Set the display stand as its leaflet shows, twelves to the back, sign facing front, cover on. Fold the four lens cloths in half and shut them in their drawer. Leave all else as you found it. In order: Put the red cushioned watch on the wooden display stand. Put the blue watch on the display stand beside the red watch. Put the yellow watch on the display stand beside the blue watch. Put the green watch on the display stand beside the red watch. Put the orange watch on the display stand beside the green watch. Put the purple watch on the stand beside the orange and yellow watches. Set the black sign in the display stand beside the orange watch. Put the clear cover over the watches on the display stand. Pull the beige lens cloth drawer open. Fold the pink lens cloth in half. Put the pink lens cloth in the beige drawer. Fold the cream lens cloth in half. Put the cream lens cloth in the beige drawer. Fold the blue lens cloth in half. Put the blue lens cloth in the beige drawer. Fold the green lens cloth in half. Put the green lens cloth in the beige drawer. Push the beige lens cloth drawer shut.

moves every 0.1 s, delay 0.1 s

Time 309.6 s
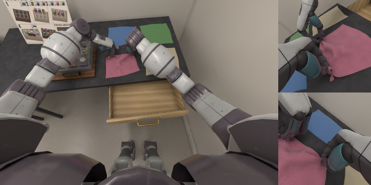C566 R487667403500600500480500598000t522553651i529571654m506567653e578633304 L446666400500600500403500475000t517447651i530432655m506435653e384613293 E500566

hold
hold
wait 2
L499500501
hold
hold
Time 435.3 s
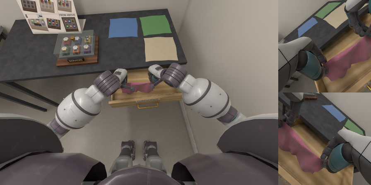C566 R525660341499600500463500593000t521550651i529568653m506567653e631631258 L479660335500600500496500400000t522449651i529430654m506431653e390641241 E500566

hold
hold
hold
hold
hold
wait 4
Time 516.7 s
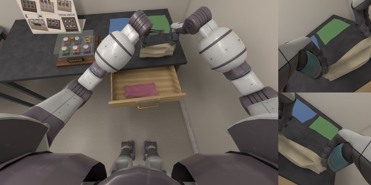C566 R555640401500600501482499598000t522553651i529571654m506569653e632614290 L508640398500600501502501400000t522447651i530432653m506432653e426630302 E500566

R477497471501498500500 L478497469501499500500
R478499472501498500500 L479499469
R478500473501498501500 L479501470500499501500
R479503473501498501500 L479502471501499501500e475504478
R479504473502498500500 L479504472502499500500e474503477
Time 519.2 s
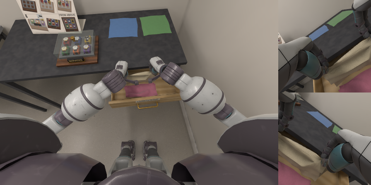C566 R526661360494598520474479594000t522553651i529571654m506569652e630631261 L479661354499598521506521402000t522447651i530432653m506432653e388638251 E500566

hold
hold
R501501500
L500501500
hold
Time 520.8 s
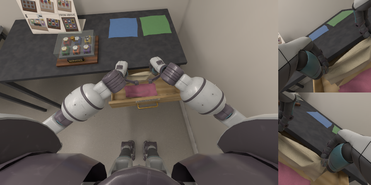C566 R526661360494598520474479594000t522553651i529571654m506569652e630631260 L479661354499598521506521402000t522447651i530432653m506432653e388638251 E500566

R501501492498500500500 L501501492498500500500
R503502484497500499500 L502502484496500500500
R504503477495500499500 L503503477495500500500
R504505474494500498500 L504505474495500500500e498500491
R504506475495500498500 L504506474495500500500
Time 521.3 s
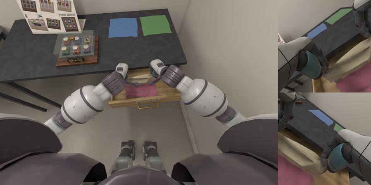C566 R527662354495599516474483595000t522553651i529571654m506569652e632631258 L480662348499599516506516402000t522447651i530432653m506432653e389639248 E500566

R503508478495500499500 L503508478495500500500
R503511481495500499500e506497493 L503512481495500500500
R502512486e505498495 L502511487496500500500
R502513492498500499500e503500495 L501511492
R500512499500500500500 L500512498500500500500
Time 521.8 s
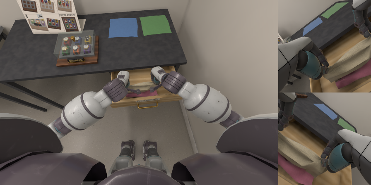C566 R529667343498600509474491596000t522553651i529571654m506569652e635629253 L482666337500600509506509401000t522447651i530432653m506432653e389639244 E500566

R499510505 L499511504502500500500
R499510508502500501500 L498510509502500500500
R499508510503500501500 L498508510503500500500
R499506512503500501500 L499506512503500500500
R499505512503500500500 L498506511503500500500
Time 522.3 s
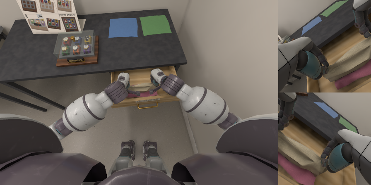C566 R529672345497599510474489596000t522553651i529571654m506569652e634631252 L481672339499599511506511401000t522447651i530432653m506432653e389640242 E500566

R498504513503500501500 L498504513503500500500
R498505512503500501500 L498505512503500500500e498498504
R499504513504500501500 L498505513504500500500
R499505513504500500500 L498505512
R499505512503500501500 L498504512503500500500
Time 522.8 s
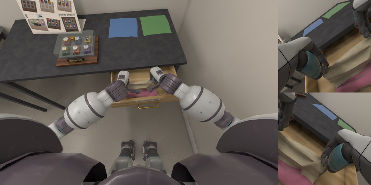C566 R527674352496599516474484595000t522553651i529571654m506569652e632632253 L480674345499599516506516402000t522447651i530432653m506432653e388639243 E500566

R498504511503500501500 L498503512503500500500
R499503509 L499503509503500500500
R499502505 L499502506
R500500502501500500500
hold
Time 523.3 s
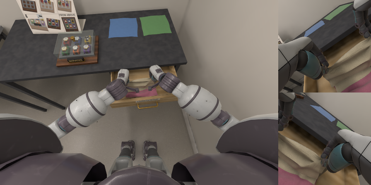C566 R527676357495598519474480594000t522553651i529571654m506569652e629634253 L479676351499598520506520402000t522447651i530432653m506432653e389640244 E500566

R500500500
hold
hold
hold
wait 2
R501499498 L500500498
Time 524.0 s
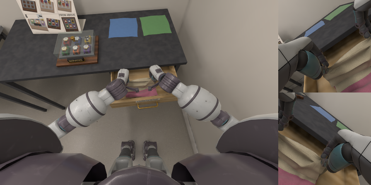C566 R526676357495598520474479594000t522553651i529571654m506569652e629634253 L479676351499598520506520402000t522447651i530432653m506432653e389640244 E500566

R501499497 L501499495
R501498495 L501498492
R501497494 L502497491
R501498493 L502498491
R501499493 L502500490
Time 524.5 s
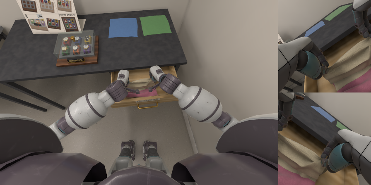C566 R527675355495598520474479594000t522553651i529571654m506569652e630634252 L480675348499598521506521402000t522447651i530432653m506432653e389640243 E500566

R502501493e505497497 L502501490
R502502494 L502501490
R501504495 L502503493501500500500e498499496
R500505497 L502505495
R500506499501500500500 L500507499501500500500
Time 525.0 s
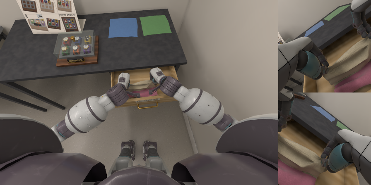C566 R528676352495598520474479594000t522553651i529571654m506569652e632633250 L481676343499598521506521403000t522447651i530432653m506432653e389640240 E500566

R500508501502500501500 L500509501501500500500
R500509504502500501500 L499509505502500500500
R500508507502500501500 L500507507502500500500
R499507508503500500500 L499507509503500500500
R499508508503500500500 L498508510503500500500
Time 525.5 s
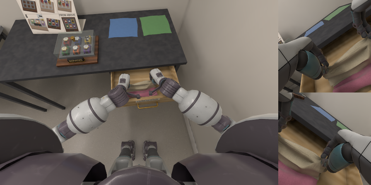C566 R527680354493597523474476594000t522553651i529571654m506569652e631634248 L481680345499597524506524403000t522447651i530432653m506432653e389640239 E500566

R498509508503500501500 L498509510503500500500
R499509510504500501500 L498509510504500500500
R499510510504500501500 L498510509504500500500
R499510509504500501500 L498510509504500500500
R499510509504500501500 L499510509504500500500e501500501
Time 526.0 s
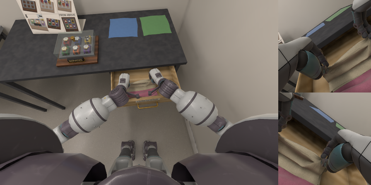C566 R527685359492595529475470592000t522553651i529571654m506569652e628636247 L480685351498595530506530405000t522447651i530432653m506432653e390641238 E500566

R499510509504500501500 L499510509505500500500
R499510509504500501500 L498510509504500500500
R499511508504500501500 L498511509504500500500
R499510507504500501500 L499509509504500500500
R499509507503500501500 L499509507503500500500
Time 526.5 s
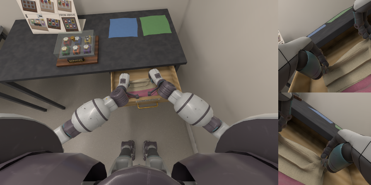C566 R526690364490593535475463590000t522553651i529571654m506569652e624639245 L479690356498593537506537407000t522447651i530432653m506432653e391642238 E500566

R499508507503500501500 L499508507503500500500
R499508507503500501500e494504499 L498509507503500500500
R499509507503500501500e494504499 L499509507503500500500
R499508508503500500500 L499509507503500500500
R500507506503500500500 L499508506503500500500
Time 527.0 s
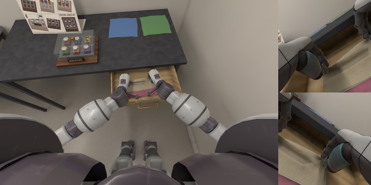C566 R525694368489591540476459588000t522553651i529571654m506569652e620642244 L478695360498591541506541409000t522447651i530432653m506432653e393643238 E500566

R499505504 L499506505
R500504502501500501500 L500503502501500500500
L500500501501500500500
hold
L500500500
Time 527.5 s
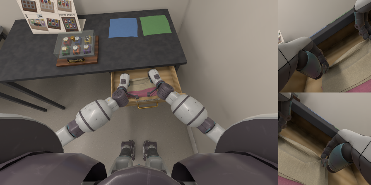C566 R525697370488590542476456587000t522553651i529571654m506569653e618643243 L478696362497590544506544410000t522446651i530434653m506432653e395644237 E500566

Lt501489496
hold
hold
Lm500504499
hold
hold
Li500508497
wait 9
Li499509497
Lm500504498
Lt502489496
hold
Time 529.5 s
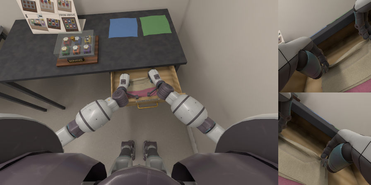C566 R525696370488590542476456587000t522553651i529571654m506569652e618643243 L478697362497590544506544410000t521445651i530433653m506432654e395644237 E500566

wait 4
Rt501509497i500492497m500498500
R500500501t501506498i500494498m500499500 L500501501t501493497i499506498m500503499
Rt500504499i500495498 Lt501502500i499501500m500499500
Rt500502500i500496499m500501500 Lt500509502i500496501m500497501
Rt500500501i500497499 Lt500510502i500496501m500496501
Rt500499501i500498500m500501501 Li500496501
Rt500499500i500499500
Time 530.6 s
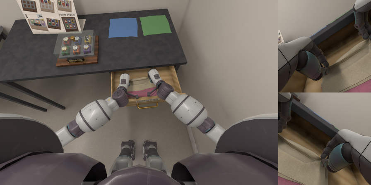C566 R525696370488590542476456587000t522551652i530571654m506569653e618643243 L478697362497590544506544410002t521453653i530430654m506430654e395644237 E500566

Rt500498500m500501501 Lt500503500i500497500m500498500
Rt500495500i500502500m500502500 Lt500502500i500498500
Rt500493501i500503500m500503500
Rt500494501
hold
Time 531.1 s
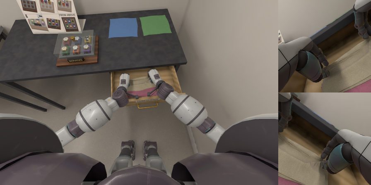C566 R525696370488590542476456587007t521545653i530573654m506572654e618643243 L478697362497590544506544410010t521458653i530427655m506427655e395644238 E500566

Rt500497501i500502501m500502501 Lt500501500i500499500m500498500
Rt500497500m500503500 Lt500502500i500498500
Ri500502500 Lm500498500
Rm500501500
Rt500499500m500501500 L500499499t500501500i500499500m500499500
R500498499t500498500i500502500m500501500 L500498499t501502500i500498500m500498500
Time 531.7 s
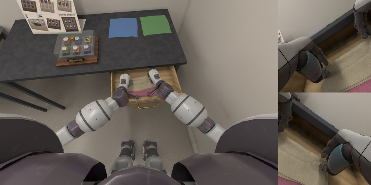C566 R525696370488590542476456587015t521540653i530575654m506576654e618643243 L478697362497590544506544410014t521460653i530425655m506425655e395644238 E500566

R500496498 L500496499
R500492498 L500492498
R500489498 L500488497e495497502
R501486498 L500486497e494497503
R501486497i500501500m500501500 L500486498t500501500i500499500m500499500e495497503
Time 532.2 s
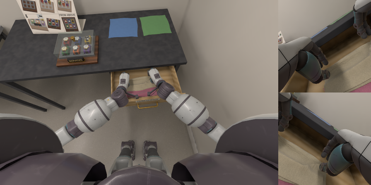C566 R525693369488590542476456587018t521539653i530577654m506577654e619643243 L478693361497590544506544410018t522461653i530423655m505423655e394643237 E500566

R501484496499500499500 L501484497498500500500
R500479496498500499500t500498500i500502500m500502500 L501479496497500500500t500501500i500499500m500499500
R500477495496500499500m500502500 L501477494496500500500t500502500i500498500m500499500
R501475495495500499500m500502500e514488515 L501476494495500500500m500499500
R501475494494500499500t501498500i500502500m500502500e514488517 L501475494494500500500t500502500i500498500m500498500
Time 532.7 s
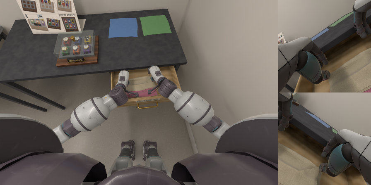C566 R525683367489592539476460588021t521537653i530579654m506579654e623639246 L478683358498592540506540409021t521463653i530421655m505421655e391642239 E500566

R500474494493500498500m500502500e512489517 L501474495493500500500
R500475494492500498500t500497500i500503500m500503500e510489520 L501475495492500500500t500503500i500497500m500497500
R500472496491500498500i500501500m500502500 L500472497491500500500t500501500i500499500m500499500
R501475495489500498500t500496500i500503500m500503500 L500475495489500500500t500504500i500496500m500496500
R500474495489500497500t500498500i500502500 L501475495489500500500t500501500i500499500m500499500e500495523
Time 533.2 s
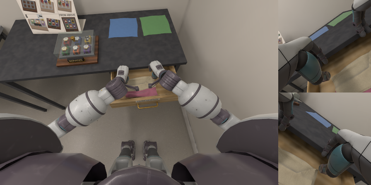C566 R526670363493596526475473593028t521534653i530582654m506582654e629634255 L479670355498596527506527404027t521466653i530418655m505419655e389639245 E500566

R500477495490500497500t500497500i500503500m500503500 L501478496490500500500t500504500i500497500m500496500e501496521
R500482496492500498500 L500482498492500500500i500498500e502497517
R500490498 L500490498495500500500t500502500
R500495500498500500500 L500495499498500500500
hold
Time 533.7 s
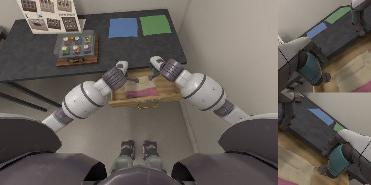C566 R526661361496599514474485595034t521531653i530585654m506585654e630630264 L479661353499599514506514401035t521469653i530415655m505414655e389638253 E500566

hold
hold
hold
R498499505 L498499506
R495497513501500500500 L495498514m500501500
R491494527502500500500 L490495528500501500500
